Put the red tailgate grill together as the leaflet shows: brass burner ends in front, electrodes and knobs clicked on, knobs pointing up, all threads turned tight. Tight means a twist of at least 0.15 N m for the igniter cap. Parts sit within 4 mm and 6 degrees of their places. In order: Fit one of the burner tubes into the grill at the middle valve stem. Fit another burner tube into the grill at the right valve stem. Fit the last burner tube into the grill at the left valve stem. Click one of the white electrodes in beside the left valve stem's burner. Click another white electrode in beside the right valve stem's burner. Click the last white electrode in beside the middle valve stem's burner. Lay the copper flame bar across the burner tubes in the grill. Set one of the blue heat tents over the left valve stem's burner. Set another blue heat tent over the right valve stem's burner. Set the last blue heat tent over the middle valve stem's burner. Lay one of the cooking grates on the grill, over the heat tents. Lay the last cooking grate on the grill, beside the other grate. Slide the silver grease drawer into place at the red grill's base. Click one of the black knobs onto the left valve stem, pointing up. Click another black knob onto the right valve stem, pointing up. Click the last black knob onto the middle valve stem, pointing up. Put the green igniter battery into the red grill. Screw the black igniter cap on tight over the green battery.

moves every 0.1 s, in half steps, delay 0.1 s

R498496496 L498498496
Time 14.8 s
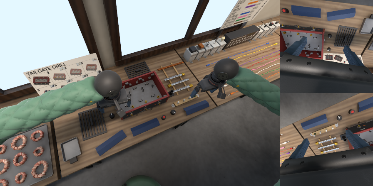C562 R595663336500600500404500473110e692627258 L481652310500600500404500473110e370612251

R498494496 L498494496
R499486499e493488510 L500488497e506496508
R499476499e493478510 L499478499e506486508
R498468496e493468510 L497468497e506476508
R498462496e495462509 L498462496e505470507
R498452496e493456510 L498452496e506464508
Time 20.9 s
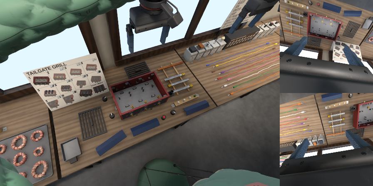C562 R621598386500600500409500459110e730562324 L513588343500600500409500459110e412548267

hold
R497520497500504500500 L489518485500496500500
R487546493500510500460 L473540470500488500470
R475572488500520500460 L454564452500478500500
R468592487500528500460 L444582440500472500500
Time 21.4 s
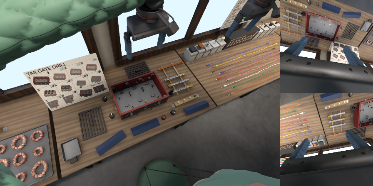C562 R620605386500600500407500464098e730563324 L510593339500600500411500454110e409550265

R466606487501536499460e478510526 L438594435500464500500e451548441
R467606486501542499473e477508528 L441594437500458500500e455544440
R468606487501546501500e476510529 L444594440500454500500
R470612488500550503500 L444596440500450500500
R470614488501554501500 L442598439500446500500
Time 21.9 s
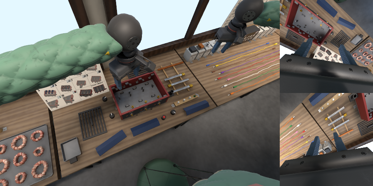C562 R611634383500600500400500500042e726567328 L494619323500600500434500425080e396561247

R470610488500554500500 L442596439500446500500
R466610487500556500500e454518547 L438598437500444500500
R464606489501556501500e451516547 L439594439500444500500
R466608487501556501500 L439596436500442500500
R468608487500554500500 L442594439500442500500
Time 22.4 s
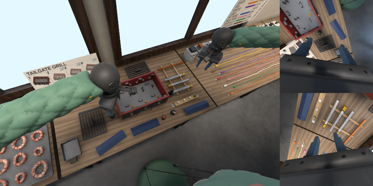C562 R603664381500600500413500549042e718572337 L479645308500600500480500402080e386576225

R470610488500554500500 L442596439500444500500e483544421
R468610490501552501500e440538548 L441596440501446501500e487538423
R468612490503548500500 L439596439501448501500
R468606490503542500500 L442594439500452500500
R468604490500538500500e434548542 L441594437500456500500
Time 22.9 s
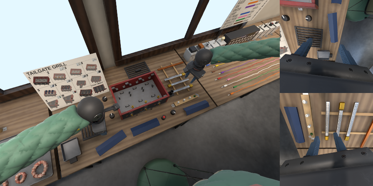C562 R595694379500600500444500583042e705581348 L463671292500600500529500404080e382587202

R473598491500530500500e439546536 L441592440500460500500
R481580494501522501500e452544526 L439594439500464500500
R490552496501512501500e468528517 L445586444501472501500
R496526496501506501500 L457572452501482501500
L472548469
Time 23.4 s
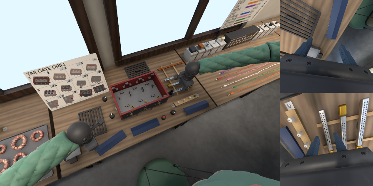C562 R589715377500600500463500593042e694592354 L448696277500600500558500418080e382594181

L487524482
L498504493500500500500
hold
hold
L501498499
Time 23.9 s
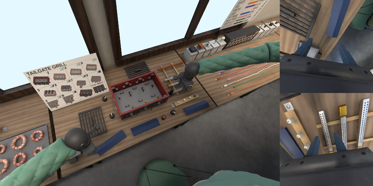C562 R589716377500600500463500593042e693592355 L445701274500600500559500419080e382595176

hold
R504496498 L503496497
R506494497
hold
hold
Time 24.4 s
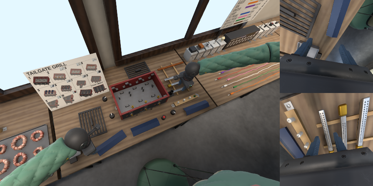C562 R589715377500600500463500593042e694592354 L445701274500600500559500419080e382595176

hold
R514508505
R529518510
R532530510
R523536505
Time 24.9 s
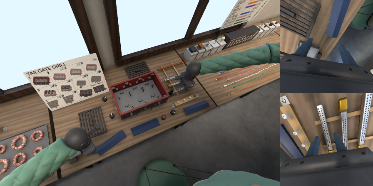C562 R592717379500600500463500593042e695593354 L445701274500600500559500419080e382595177

R514534502
R504526501
R500518497
R500514497500500500460
R501506499500500500460
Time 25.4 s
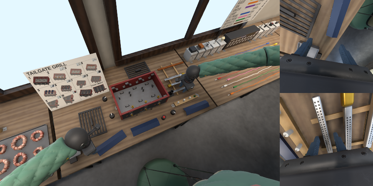C562 R595726379500600500463500593042e695597353 L445701274500600500559500419080e382595177

R501500499500500500460 L503496497
R501498499500500500467
hold
hold
R501494499
R501474499500502500500
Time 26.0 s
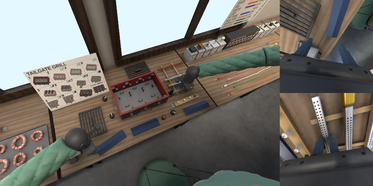C562 R595727379500600500463500593017e694597354 L445700274500600500559500419080e382595176

R500448497500508500500e506478500
R488416495500518500500e504466501
R476396491500530500500e504464501
R457390493500540500500e489468509
R439398493500548500500e467472521
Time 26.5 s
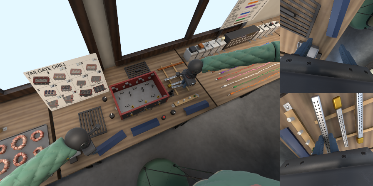C562 R591709379500600500479500598017e698591352 L446700274500600500559500419080e382595176

R417414489500554500500
R405428488500558500500
R395444484500562500500
R389456479500564500500e400500547
R386470474500564500500e393504545
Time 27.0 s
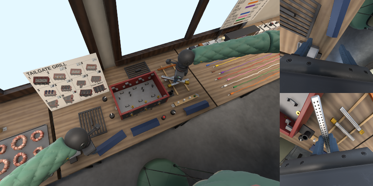C562 R567690376500600500531500595017e686586359 L445701274500600500559500419080e382595177

R387480469500562500500e388508541
R385488468500562500500e384516537
R387496466501560501500e384522532
R388502462501554501500e384526526
R392506461501548501500e383526520
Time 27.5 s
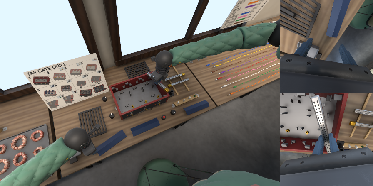C562 R537687368500600500576500564017e658588369 L445701274500600500559500419080e382595176

R392510458499542501500e383530515 Le498496514
R402514462499532501500e391530509
R424516465501518501500
R451516474
R478506488
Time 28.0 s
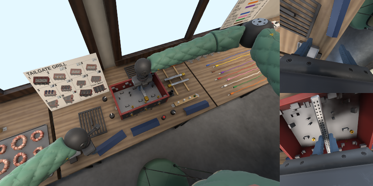C562 R512691358500600500591500540017e632593372 L445701274500600500559500419080e382595177

R496500496499500501500
R504496498
hold
R501500499
R501518499
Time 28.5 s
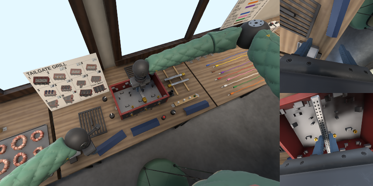C562 R510692357500600500591500540017e629595372 L445700274500600500559500419080e382595177

R503536497499500499500
R503550497
R503558500
R504560498
R504556498
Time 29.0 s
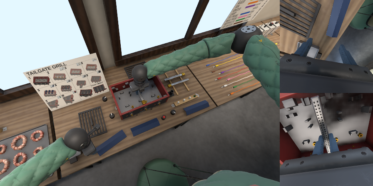C562 R510704357501600499591500540017e627601371 L445701274500600500559500419080e382595177

R503544497e480526495
R501534499
R501522501
R504518498
R504510498
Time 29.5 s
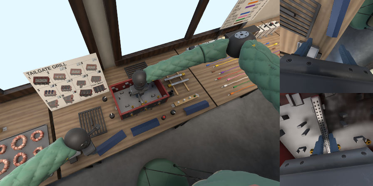C562 R510715357500600499592500540017e625607370 L445700274500600500559500419080e382595177

hold
hold
R503498497
R503498497500500500511
hold
hold
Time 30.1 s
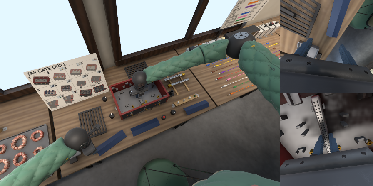C562 R510715357500600499591500540017e625608370 L445701274500600500559500419080e382595177

hold
R503492500
R503470500
R503446500
R501422499
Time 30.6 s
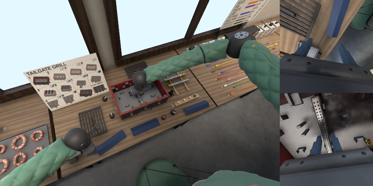C562 R510713357500600499591500540028e625607370 L445701274500600500559500419080e382595177

R508414500500502500500e507458507
R530418509500508500500e527456506
R560438520500518500500
R590456532500532500500
R608470539500542500514
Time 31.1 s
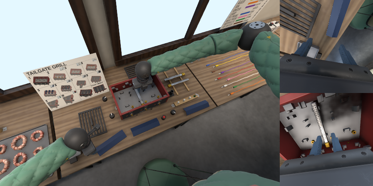C562 R516695359500600500594500534028e635596372 L445701274500600500559500419080e382595177

R616482545499552499500e600490486
R616492545499558499500e596490482
R615498546500564500500
R612504546501564499500
R614512548501568499500
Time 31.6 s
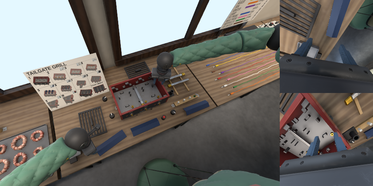C562 R544691371500600499599500487042e664593367 L445700274500600500559500419080e382595177

R611520548500568500500e581508468
R612528549500568500500
R607532549500566500500
R607542549500562500500
R600548548501556499500e543516474
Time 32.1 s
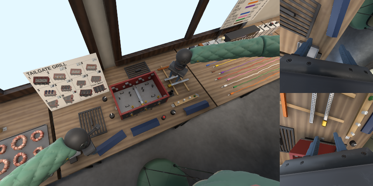C562 R573697384500600500573500432042e688595357 L445700274500600500559500419080e382595177

R592558544501548499500e529518480
R580562541500540500500e519522485
R556558527500528500500
R529544513501518499500
R510524504
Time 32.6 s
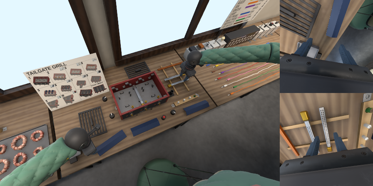C562 R595712396500600499540499408042e699599351 L446700274500600500559500419080e382595177

hold
R500498497501500501500
hold
hold
R501496499
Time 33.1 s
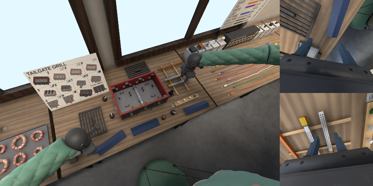C562 R596716396500600500537500407042e699601350 L445700274500600500559500419080e382595177

hold
R500496500
hold
hold
hold
R486506492
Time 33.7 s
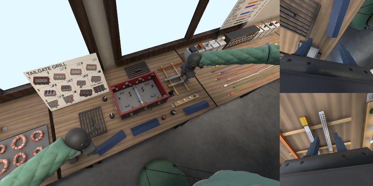C562 R596715396500600500537500407042e699601351 L445700274500600500559500419080e382595177

R473516488
R470528486
R477536490
R487534491
R497526497
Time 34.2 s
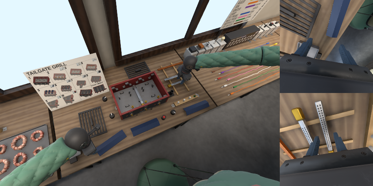C562 R590721394500600500537500407042e693605353 L445700274500600500559500419080e382595177

R501518499e476510511
R503516497500500500460
R503508497500500500460
R501502499500500500460
R501496499500500500461
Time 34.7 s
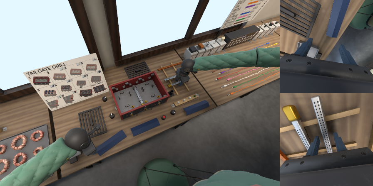C562 R589727394500600500537500407039e691606354 L445700274500600500559500419080e382595177

hold
hold
R500494497
R497474497500496500500
R493450496500490500500
R481424491500478500500
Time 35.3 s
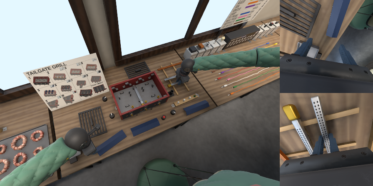C562 R589725394500600500538500407017e691606354 L445700274500600500559500419080e382595177

R465408484500464500500e488466513
R450402478500450500500e477462519
R439404474500440500500e467462524
R438416470500436500500e461472524
R436426469500434500500e454474526
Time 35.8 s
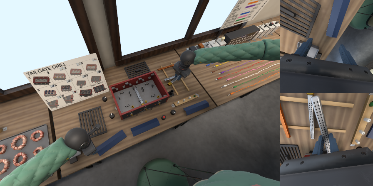C562 R580705390500600500564500423017e690596356 L446700274500600500559500419080e382595177

R432434467499434501500e447476528
R429444465497436500500
R426454462500434500500
R418462457500434500500
R412474454500436500500e412490533
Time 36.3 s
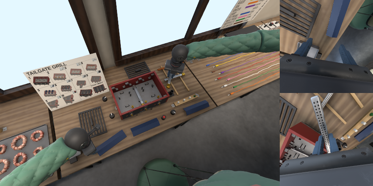C562 R560687381500600500598500479017e678590362 L445700274500600500559500419080e382595177

R405486453500436500500
R409506454499444501500
R419524458499456501500
R445532471500468503500
R473534486501480501500
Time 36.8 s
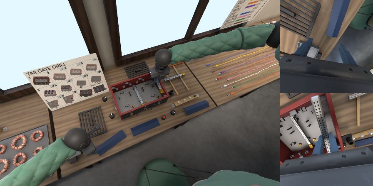C562 R536687369501600499595500531017e656590369 L445701274500600500559500419080e382595177

R493520496e472512504
hold
R504496498
hold
hold
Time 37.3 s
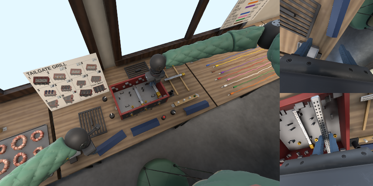C562 R532692367500600500592500540017e651593370 L445700274500600500559500419080e382594177

hold
hold
hold
hold
R506518500
R506538500500498500500
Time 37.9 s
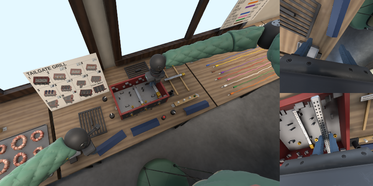C562 R532692367500600500592500539017e651593370 L445701274500600500559500419080e382594177

R504554498
R503556500
R503560497e476536500
R501556499e476532500
R504544498e479528499
